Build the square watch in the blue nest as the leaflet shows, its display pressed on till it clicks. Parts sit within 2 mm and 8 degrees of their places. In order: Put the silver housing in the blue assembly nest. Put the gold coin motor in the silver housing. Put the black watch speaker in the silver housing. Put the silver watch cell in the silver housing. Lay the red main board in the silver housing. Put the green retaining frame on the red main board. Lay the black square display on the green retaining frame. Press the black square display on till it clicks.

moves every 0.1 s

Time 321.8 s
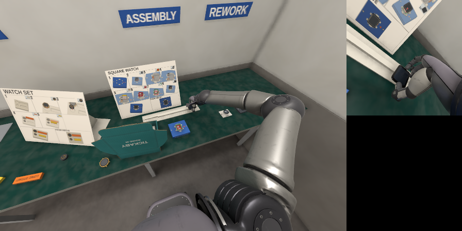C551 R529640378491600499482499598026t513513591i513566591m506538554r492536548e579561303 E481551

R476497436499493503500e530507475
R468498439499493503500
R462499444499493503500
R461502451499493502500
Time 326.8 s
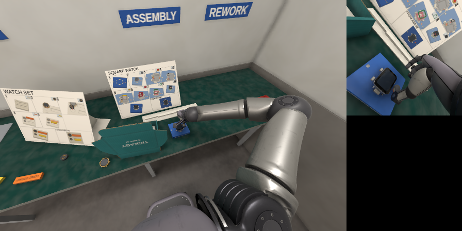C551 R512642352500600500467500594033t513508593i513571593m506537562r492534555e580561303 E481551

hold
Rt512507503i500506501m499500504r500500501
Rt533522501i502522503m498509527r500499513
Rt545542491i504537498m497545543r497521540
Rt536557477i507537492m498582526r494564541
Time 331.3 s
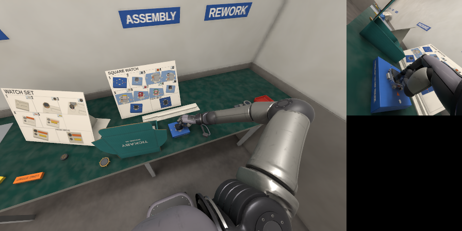C551 R510643346453588510414452516000t517537568i514541605m505536562r491534556e582562302 E481551

R499511500499500498500
R499510500
R499508500
R498506500e501504500
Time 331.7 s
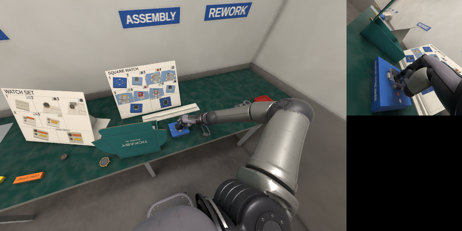C551 R510643346453588509414452516000t517537568i514541605m505536562r491534556e581562303 E481551

R498503500
R499499500
R499495500
R499491500i500499499
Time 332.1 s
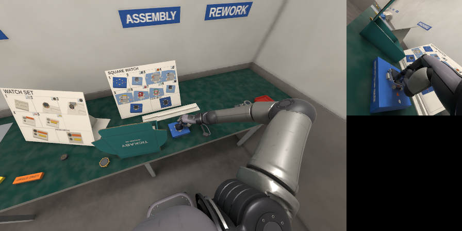C551 R510643346454588509413453517000t517537568i514540605m505536562r491534556e582562301 E481551

R499486501e498488499
R500484502e496486500
R500485505e494486501
R501488506
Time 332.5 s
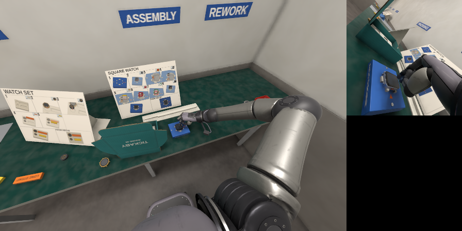C551 R511639347454588509413453517000t517537568i515538604m505536562r491534556e582558301 E481551

R501492506
R500494505
R500497502
hold
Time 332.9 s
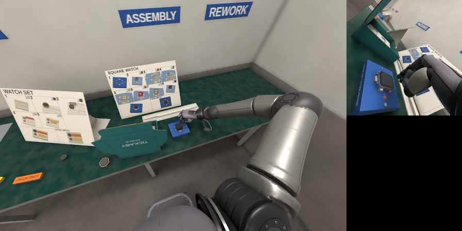C551 R511636348454588509413453517000t517537568i515538604m505536562r491534556e580556301 E481551

hold
R502495501
R505491502500500499500i499503501
R511484505
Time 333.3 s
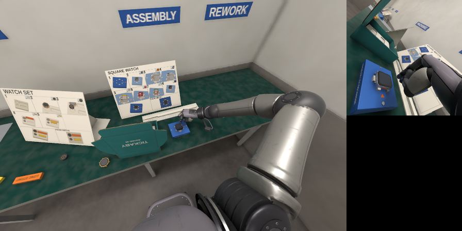C551 R512635349454589509413454517000t517537568i515538604m505536562r491534556e581555300 E481551

R518479507500500498500i500501501
R528474512499500497500i500501500e493474494
R536471516499500496500i500501500
R539472518499500495500e486473498
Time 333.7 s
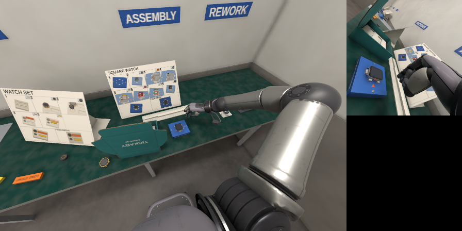C551 R522626353457590508412457517000t517537568i515540604m505536562r491534556e579547298 E481551

R538475518e487480499
R533481515499500496500e490487501
R526486512
R518491508
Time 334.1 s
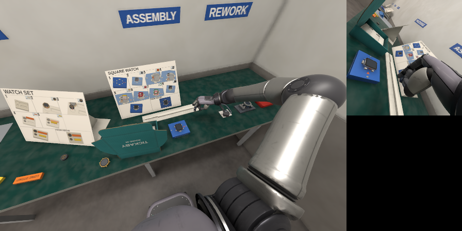C551 R532621358461592508410460517000t517537568i515540604m505536562r491534556e576542298 E481551

R512494505500500499500
R506496502
hold
R500499499
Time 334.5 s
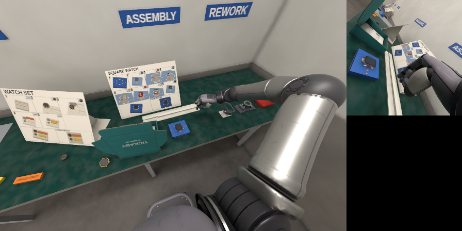C551 R535620360461592507410461517000t517537568i515540604m505536562r491534556e576542298 E481551

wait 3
Ri500498500
Rt500500507i499505502m500500504r500500501
Rt499493524i499522504m500503517r500499511
Rt497473536i500535503m499520536r499506531
Rt496457529i502540499m498546538r498537545
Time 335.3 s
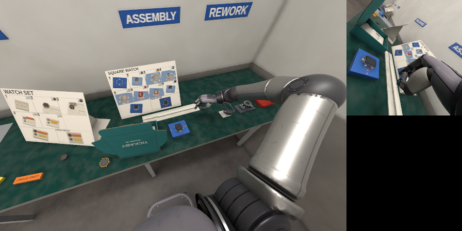C551 R535620360461592507410461517004t516532589i513558608m505538580r492532567e576542298 E481551

Rt497460515i504527497m499545526r498552536
Rt498474501i504518496m500533508r499546517
Rt499488498m500518500r500527501
Rr500512498
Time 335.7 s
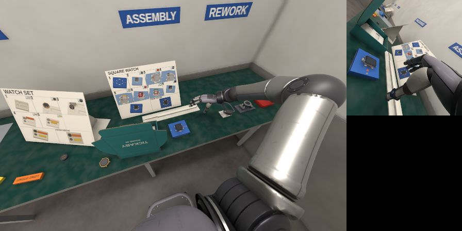C551 R535620360461592507410461517081t513492604i518588605m503584605r489583603e576542298 E481551

Rr500507499
hold
hold
hold
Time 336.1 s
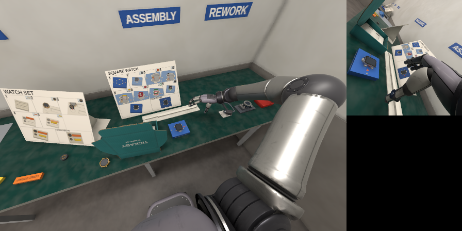C551 R535620360461592507410461517081t513490603i518589604m503590605r489590602e576542298 E481551

hold
hold
hold
hold
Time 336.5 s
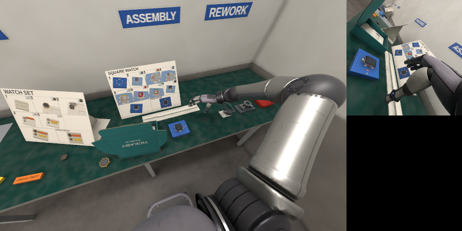C551 R535620360461592507410461517081t513490603i518589604m503590605r489590602e576542298 E481551

hold
hold
hold
hold
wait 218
done
